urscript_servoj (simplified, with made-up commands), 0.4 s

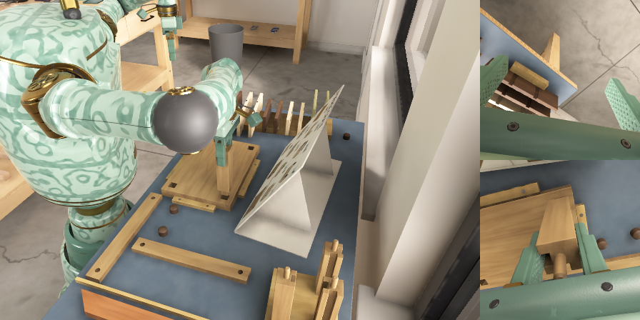R joints 117 46 -110 126 -112 93 79, 397 -182 164, 0 0 -100, -49 -87 0, 34. L joints 58 87 -24 140 160 -137 106, 295 347 259, 0 0 -100, 0 100 0, 110. Torso joints 293. Base. Camera 297 -881 682, 16 78 -60, 98 -19 0
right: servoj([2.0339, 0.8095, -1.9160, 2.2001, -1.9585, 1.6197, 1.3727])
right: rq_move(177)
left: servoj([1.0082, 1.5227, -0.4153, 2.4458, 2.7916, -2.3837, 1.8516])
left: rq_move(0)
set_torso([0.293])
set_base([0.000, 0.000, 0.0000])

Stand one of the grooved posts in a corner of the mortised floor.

right: servoj([2.0286, 0.8136, -1.9190, 2.2055, -1.9652, 1.6142, 1.3777])
right: rq_move(201)
left: servoj([1.0078, 1.5233, -0.4151, 2.4459, 2.7910, -2.3826, 1.8509])
set_base([0.000, 0.000, 0.0001])
